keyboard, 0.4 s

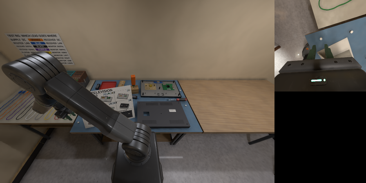R -507 647 365, 1 100 0, 20 0 98, 29. Base. Head 0 45. Camera 757, 0 71 71, 100 0 0

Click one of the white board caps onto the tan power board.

> f44
